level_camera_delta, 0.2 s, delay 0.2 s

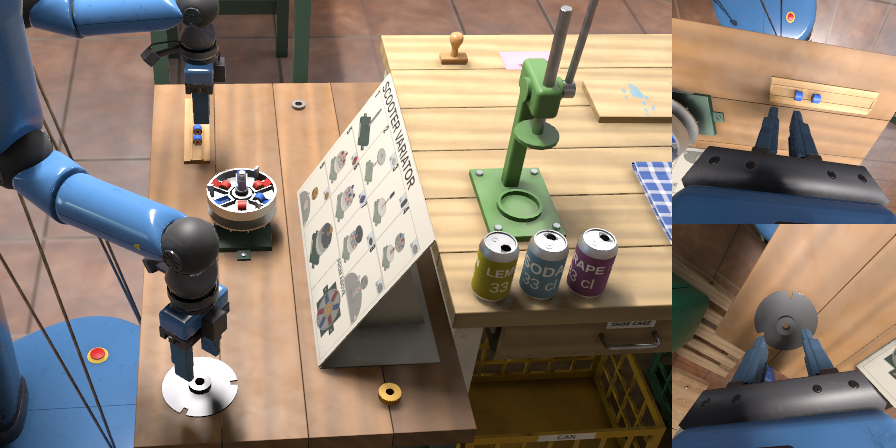R -139 1098 931, 0 100 0, 56 0 83, 48. L -191 1071 1504, 0 100 -1, -6 1 100, 19. Base. Camera 1169, 4 66 75, 100 -6 0

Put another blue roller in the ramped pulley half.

R500500500 L487514524501496500500 B500500500
